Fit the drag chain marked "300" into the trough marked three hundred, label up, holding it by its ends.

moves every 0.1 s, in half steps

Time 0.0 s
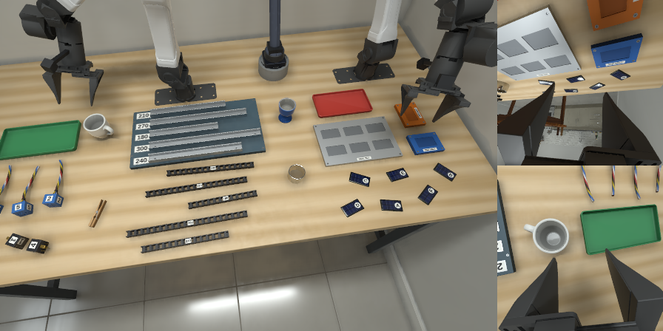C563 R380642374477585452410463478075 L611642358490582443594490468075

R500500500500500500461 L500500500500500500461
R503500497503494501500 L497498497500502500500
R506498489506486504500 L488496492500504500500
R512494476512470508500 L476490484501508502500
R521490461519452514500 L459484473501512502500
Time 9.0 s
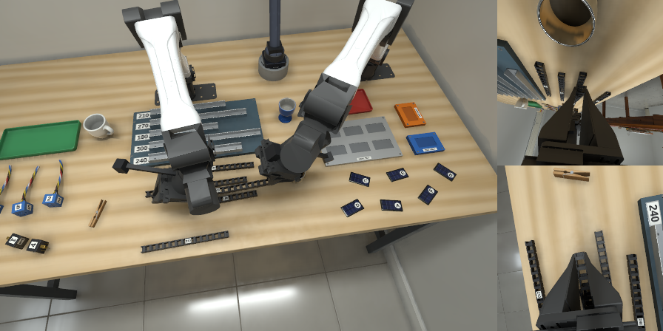C563 R444653308454589493478496597014 L509650321438577486518496402014

R478476601497500503500 L477472593499500492500
R478482606 L476478596499500492500
R477486608499500503500 L476482596499500492500
R475492609500500504500 L479490597500500489500
R474496607 L480494596502500488500
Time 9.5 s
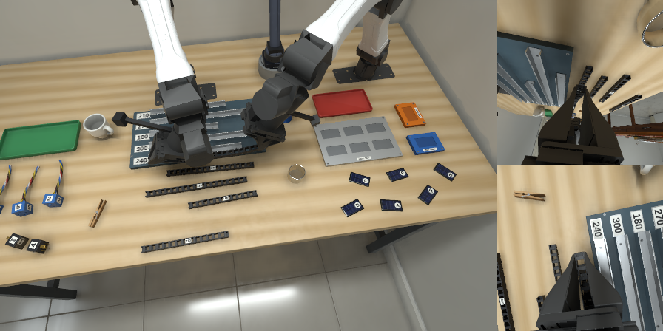C563 R438650333452587493479497598014 L503648345445582488516496401014

R476500596500498506500 L483498582501498487500
R479502577500498506500 L488500567501498487500
R487506555500498504500 L491502547
R491508536499498503500 L495504530498500494500
R494512522 L498508516
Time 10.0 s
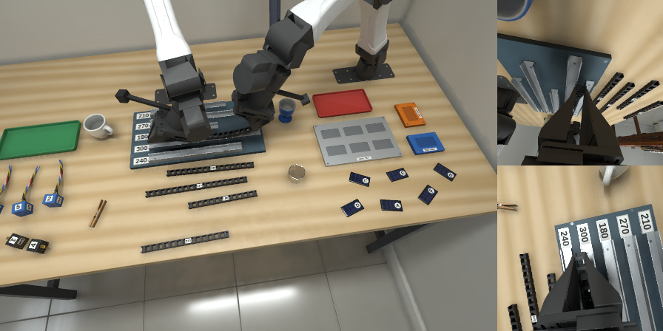C563 R435652348451587493481497598014 L500649359451586489515496401014

R494514513501498504500 L500510504
L500504500
R499502503501496504500
L502496495
hold
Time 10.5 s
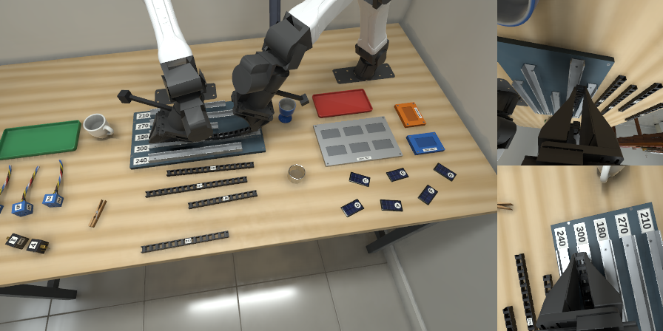C563 R435653349450587493481497598014 L500650359451587489515496401014

hold
R497500503 L501498502498496501500
R495502504501494504500 L500500506
R496506506 L500508506498494501500
R498514505501494504500 L500514504498494501500
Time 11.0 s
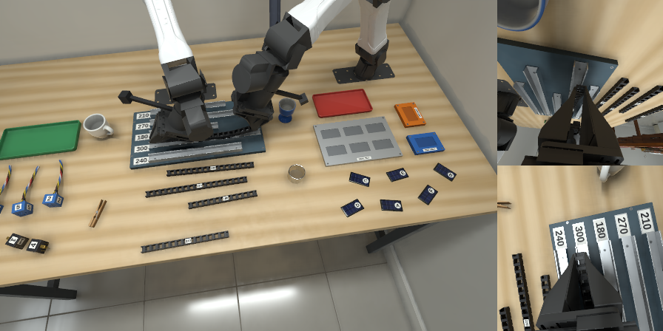C563 R435655350450586492479497598014 L500652361451587489516496401014

R497518503501494504500 L501524502
R497522503 L502528499500496500500
R497522503503496503500 L502526495
R497518503 L499522498
hold
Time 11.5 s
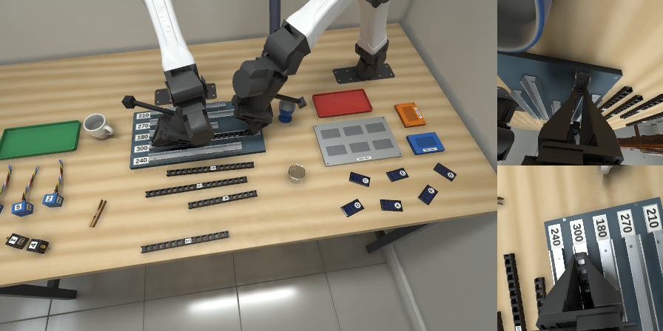C563 R435659350450586492479497598014 L500656362451586489516496401014

L502512495
hold
hold
R498502501503496503516 L499508496499498498516
hold
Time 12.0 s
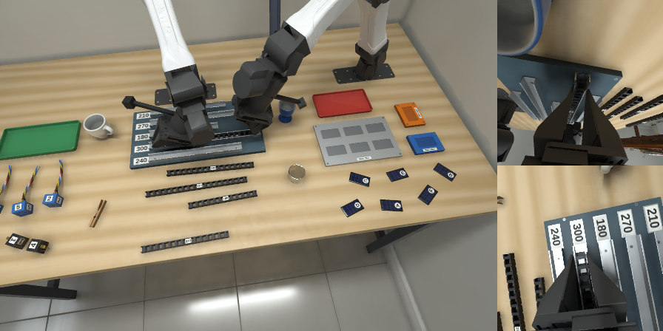C563 R435659349451586490478498598030 L500657362451587488517496401029

hold
hold
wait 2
R499484507503498503500 L501486497500498500500
R501464504 L503462497
R510436503500500500500 L508432499499498503500
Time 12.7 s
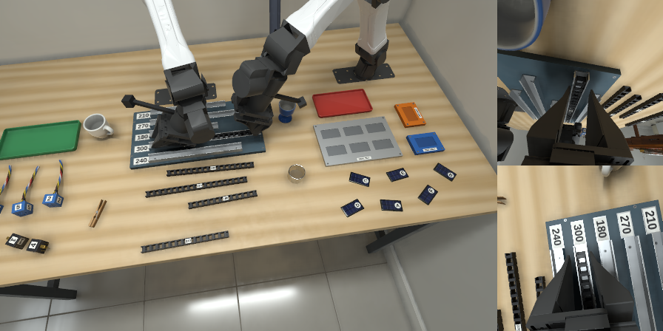C563 R435657350450586492477496597030 L500655361452587488517496402030

R520416501 L517410500
R525416503 L522406500
R526428505 L520416503
R520450507 L519442503
R515466505 L514462503
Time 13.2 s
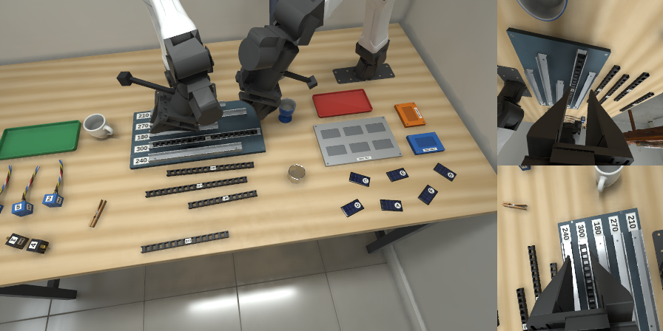C563 R439641350450586491478497597030 L504639362451586487518495402030

R510482503500500500500 L509478501
hold
hold
hold
hold
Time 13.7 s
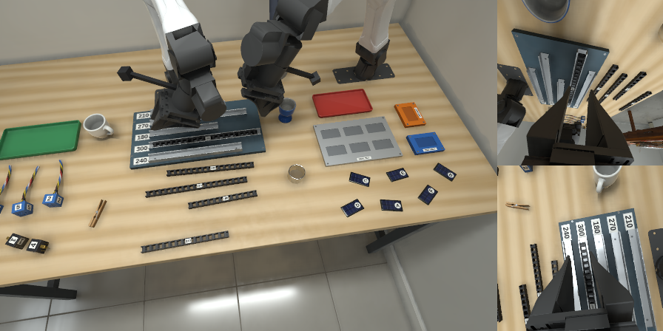C563 R441638351450586491478497597030 L505636362452587487518496402030

hold
hold
hold
hold
hold
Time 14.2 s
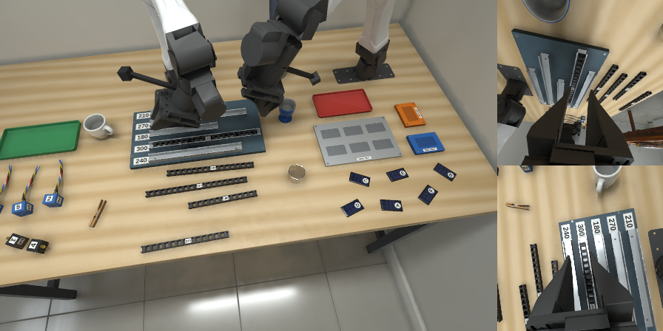C563 R441638351450586491478497597030 L505636362452587487518496402030

done
